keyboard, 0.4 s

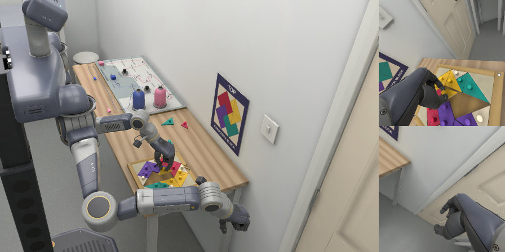R 210 951 767, 0 100 0, 90 0 45, 18, tips 15 24 125, 15 70 126, 7 43 74, -10 40 66, -22 39 60. L -28 1028 1126, -1 100 0, -97 -1 25, 1, tips 15 -35 124, 16 -58 125, 7 -44 67, -10 -41 59, -21 -40 54. Base. Camera 1094, 4 58 81, 100 -8 0

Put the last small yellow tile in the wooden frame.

R> x1 L> f6 s3 e3 x1
